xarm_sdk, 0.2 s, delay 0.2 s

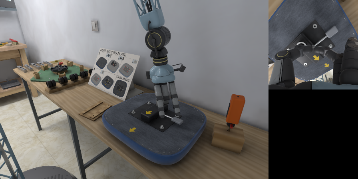R 752 -161 925, 13 -6 -99, -28 -96 2, 3, tips 0 -14 158, 30 110 169, 0 12 160, -30 105 170. Base. Camera 424 -736 1288, 28 86 -43, 95 -31 -2
arm.set_servo_cartesian([751.7, -161.2, 924.6, 179.0, -8.2, -16.0])
arm.set_gripper_position(16)
arm.move_thumb(0.0, -14.3, 158.1)
arm.move_index(30.3, 110.2, 168.7)
arm.move_middle(0.0, 11.7, 160.2)
arm.move_ring(-30.3, 105.3, 170.5)
base.move(0.0, 0.0, 0.0)

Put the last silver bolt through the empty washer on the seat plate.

arm.set_servo_cartesian([807.5, -182.7, 907.6, 177.8, -0.3, -16.3])
arm.set_gripper_position(0)
arm.move_thumb(0.0, -11.5, 156.5)
arm.move_index(30.3, 114.3, 165.4)
arm.move_middle(0.0, 8.0, 158.0)
arm.move_ring(-30.3, 105.4, 170.4)
